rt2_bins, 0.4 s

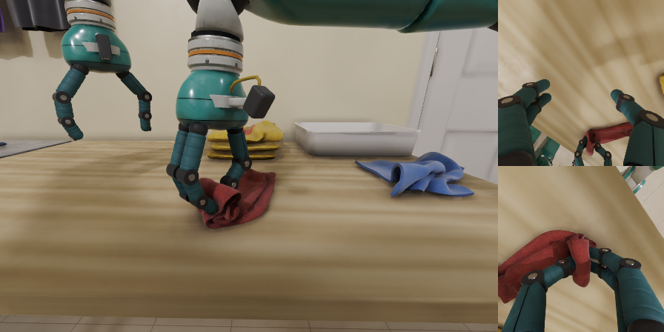R 434 43 808, -6 5 -100, -70 71 7, 8, tips 0 -11 143, 12 14 145, -12 14 145. L 561 237 883, 0 -1 -100, 72 -69 1, 91, tips 0 54 146, 12 -54 147, -12 -54 147. Base. Head 0 17. Camera 185 0 926, 96 0 -30, 0 -100 0

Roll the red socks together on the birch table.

0 129 127 131 145 148 131 255 128 128 128 128 128 128 128 127 128 128 128 128 128 128 128 70 128 128 128 128 128 128 128 128 128 128 128 128 128 128
